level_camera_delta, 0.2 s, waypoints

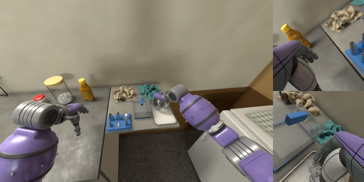R 135 503 437, 0 100 0, -41 0 91, 29, tips 15 25 125, 23 68 126, 7 69 126, -10 40 66. L -257 416 271, 1 100 1, 10 0 -100, 96, tips 15 12 123, 21 -106 124, 4 -106 125, -13 -107 122. Base. Head -6 40. Camera 1431, 0 64 76, 100 0 0

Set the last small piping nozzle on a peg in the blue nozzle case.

R501501500500500500499t500501500m500499500r500500499 L500500500 B500500500 E499501
